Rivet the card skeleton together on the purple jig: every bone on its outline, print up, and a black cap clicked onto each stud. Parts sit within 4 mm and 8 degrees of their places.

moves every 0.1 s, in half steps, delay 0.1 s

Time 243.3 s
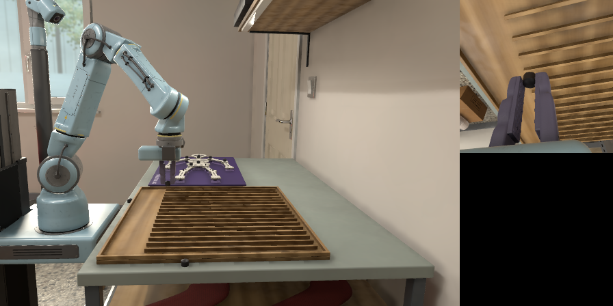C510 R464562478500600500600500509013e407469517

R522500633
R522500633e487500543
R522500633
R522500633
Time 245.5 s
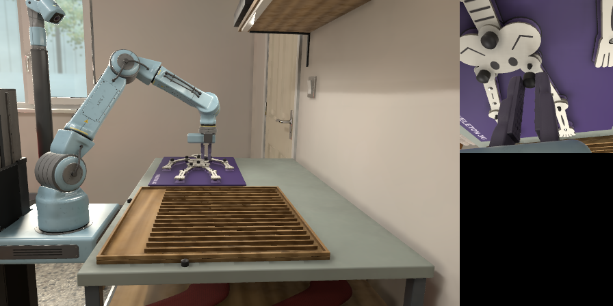C510 R481567583500600500600500509013e409482561

R497514500
R499518502
R499516502
R500514500
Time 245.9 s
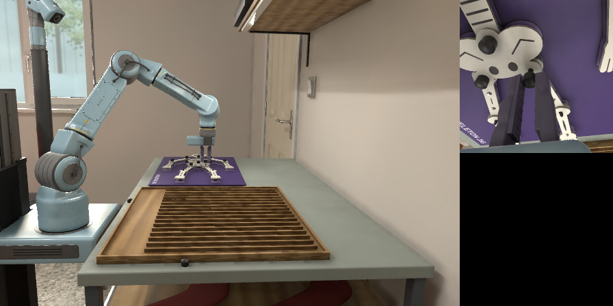C510 R481569583500600500600500509013e410483562

R500514500
R500518500
R500520500
R500524500
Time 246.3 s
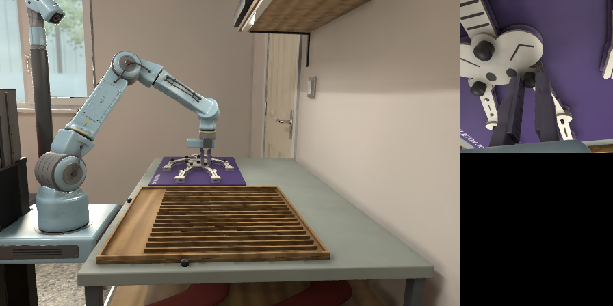C510 R481572583500600500600500509013e410484563

R500528500
R500530500
R500528500
R500514500
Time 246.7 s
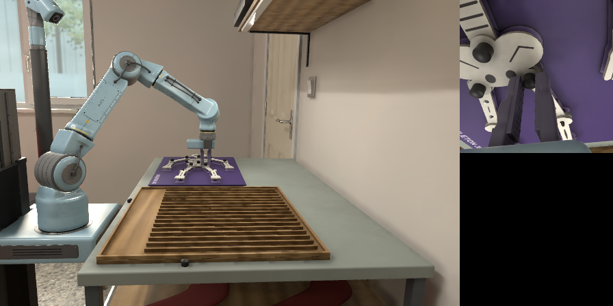C510 R481572583500600501600500509013e411484563

R500500500
R500498500
hold
hold
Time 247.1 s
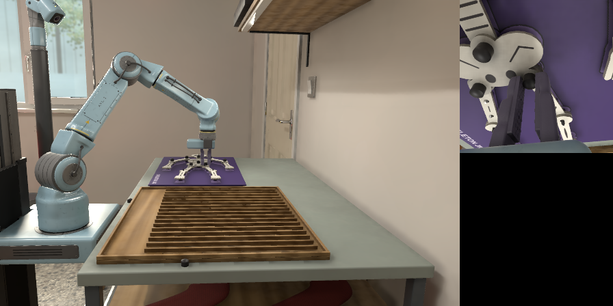C510 R481572583500600500600500509013e410484563

R500500500500500500515
hold
hold
hold
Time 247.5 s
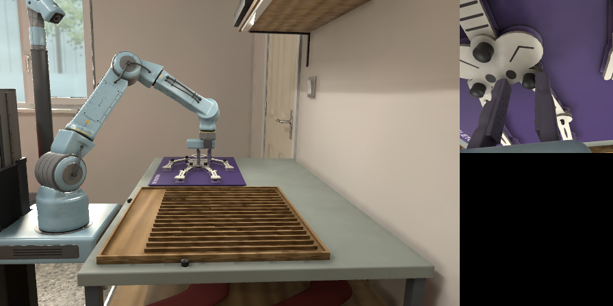C510 R481572583500600500600500509028e410484563

R501498498
R506496499
R506488499
R503476500
R492462487500494500500
